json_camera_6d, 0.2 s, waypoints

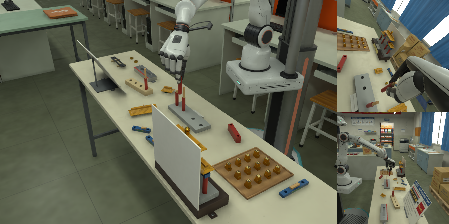R 49 -146 1340, 0 86 50, -35 47 -81, 2, tips 22 49 177, 23 81 178, 10 64 90, -15 61 80, -31 59 72. Base. Camera 781, -2 -86 -52
{"arm": {"position": [0.049, -0.146, 1.340], "rotation": [0.936, 0.176, -0.306, -0.353, 0.472, -0.808], "gripper": 0.002, "thumb": [0.022, 0.049, 0.177], "index": [0.023, 0.081, 0.178], "middle": [0.010, 0.064, 0.090], "ring": [-0.015, 0.061, 0.080], "little": [-0.031, 0.059, 0.072]}, "base": [0.000, 0.000, 0.000]}

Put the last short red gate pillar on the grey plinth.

{"arm": {"position": [0.083, -0.112, 1.320], "rotation": [0.958, 0.137, -0.253, -0.288, 0.478, -0.830], "gripper": 0.000, "thumb": [0.023, 0.061, 0.173], "index": [0.025, 0.070, 0.174], "middle": [0.010, 0.064, 0.089], "ring": [-0.015, 0.061, 0.079], "little": [-0.030, 0.059, 0.072]}, "base": [0.000, 0.000, 0.000]}
